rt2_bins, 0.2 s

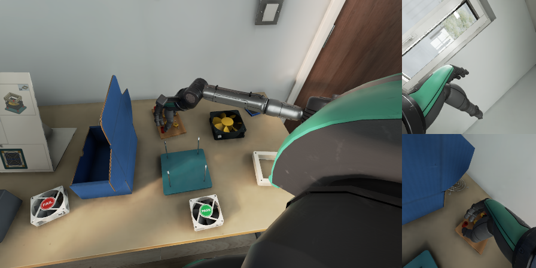R 553 -270 46, 0 28 -96, 100 1 0, 23, tips 15 28 124, 24 66 126, 6 65 125, -10 40 66, -21 39 59. L 407 436 742, 99 -7 14, -3 -96 -27, 96, tips 15 12 123, 21 -106 124, 4 -106 125, -13 -107 122, -28 -104 102. Base. Head -39 46. Camera 88 -51 567, 50 -44 -75, -63 -78 4

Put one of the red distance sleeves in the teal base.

0 128 130 121 128 128 128 195 128 128 128 128 128 128 128 128 128 128 128 128 128 128 128 128 128 128 128 128 128 0 128 128 128 128 128 128 128 128 128 128 128 128 128 128 128 128 128 128 128 128
